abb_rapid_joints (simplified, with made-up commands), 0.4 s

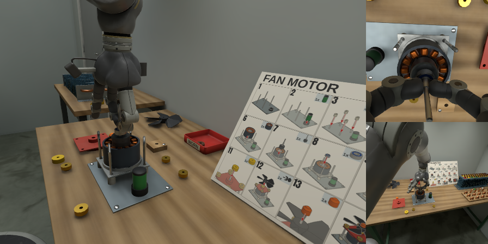R joints 81 35 45 93 -44 76 -134, 445 -408 925, 2 8 -100, 13 99 8, 4, tips 0 -16 157, 30 105 172, 0 11 159, -30 96 176. Torso joints 658. Camera 223 -852 1111, 66 67 -33, 73 -69 5
MoveAbsJ [80.8,34.8,45.0,93.1,-43.6,76.3,-134.5], v10, fine, tool0;
g_MoveTo 3.7;
Set_thumb [0.0,-16.0,157.4];
Set_index [30.3,104.6,172.3];
Set_middle [0.0,11.0,159.3];
Set_ring [-30.3,95.7,176.1];
Set_torso [658.1];

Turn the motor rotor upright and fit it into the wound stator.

MoveAbsJ [80.6,35.5,44.6,93.8,-43.6,74.8,-133.6], v30, fine, tool0;
g_MoveTo 0.0;
Set_thumb [0.0,-5.2,151.1];
Set_index [30.3,104.5,172.4];
Set_middle [0.0,-6.2,148.8];
Set_ring [-30.3,95.6,176.2];
